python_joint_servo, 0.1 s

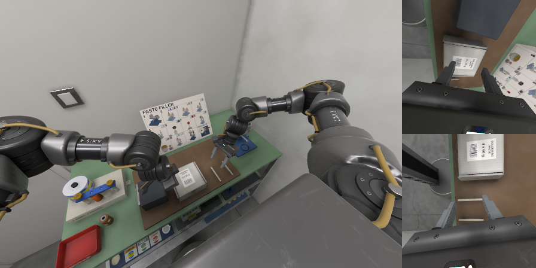R joints 87 60 -108 116 -55 8 -136, 415 -289 145, -8 41 -91, 98 19 1, 60. L joints 92 -4 -106 111 -68 -24 113, 428 -62 164, 27 -22 -94, 96 4 27, 60. Torso joints 865. Base. Camera 122 -38 713, 62 -33 -71, -47 -88 0
right.servo_j([1.527, 1.045, -1.882, 2.026, -0.960, 0.142, -2.379])
right.gripper.move(0.060)
left.servo_j([1.601, -0.068, -1.857, 1.933, -1.184, -0.417, 1.971])
left.gripper.move(0.060)
torso.move(0.865)
base.move(0.000, 0.000, 0.000)

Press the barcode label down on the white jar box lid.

right.servo_j([1.528, 1.044, -1.882, 2.025, -0.960, 0.143, -2.380])
left.servo_j([1.608, -0.036, -1.858, 2.025, -1.198, -0.461, 2.027])
